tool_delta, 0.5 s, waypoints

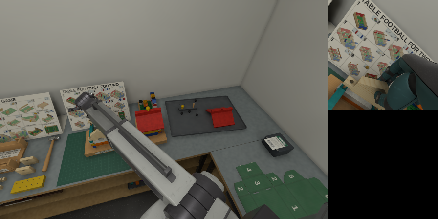R -416 692 628, 0 100 0, -27 0 96, 13, tips 15 34 122, 24 62 123, 7 62 122, -8 28 64, -17 31 57. Base. Head -36 46. Camera 912, 0 72 69, 100 0 0

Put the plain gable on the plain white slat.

R505500513500501499487t502518493i499491498m499489495r500500498l501500501 B500500500 E501500
